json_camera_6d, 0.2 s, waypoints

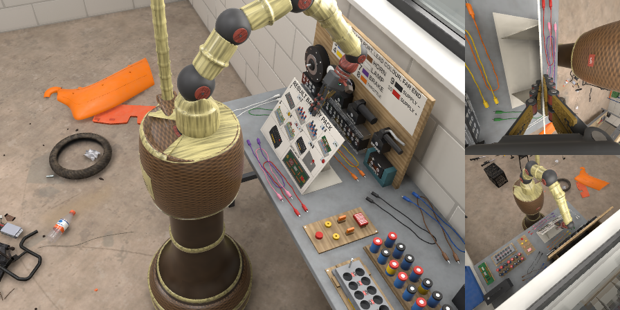R 338 -183 1893, -48 73 49, -80 -13 -59, 2. Base. Camera 1483, 1 -69 -72
{"arm": {"position": [0.338, -0.183, 1.893], "rotation": [0.370, 0.672, -0.642, -0.797, -0.125, -0.590], "gripper": 0.002}, "base": [0.000, 0.000, 0.000]}

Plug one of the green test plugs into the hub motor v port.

{"arm": {"position": [0.331, -0.181, 1.891], "rotation": [0.369, 0.673, -0.641, -0.794, -0.129, -0.593], "gripper": 0.000}, "base": [0.000, 0.000, 0.000]}
